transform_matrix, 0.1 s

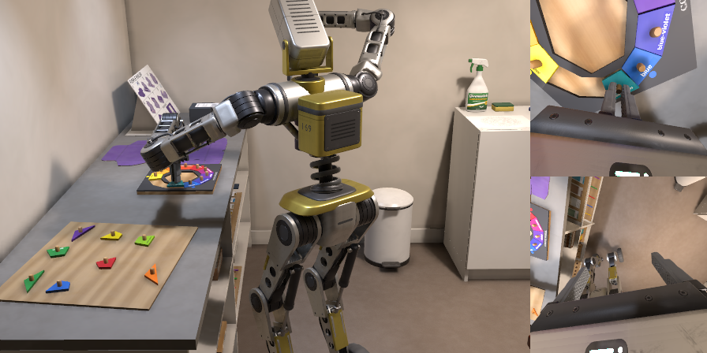R 394 -249 355, 0 0 -100, 0 -100 0, 110. L 449 277 49, 0 0 -100, -98 -20 0, 11. Base. Camera -1405 1116 794, 78 -51 -35, -56 -83 -3
right matrix: 1.000 0.000 0.000 0.394 0.000 -1.000 0.000 -0.249 0.000 0.000 -1.000 0.355; gripper: 0.110
left matrix: 0.204 -0.979 -0.003 0.449 -0.979 -0.204 -0.003 0.277 0.002 0.003 -1.000 0.049; gripper: 0.011
base: 0.000 0.000 0.000

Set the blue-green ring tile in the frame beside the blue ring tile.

left matrix: 0.191 -0.982 -0.003 0.450 -0.982 -0.191 -0.003 0.277 0.003 0.003 -1.000 0.049; gripper: 0.000
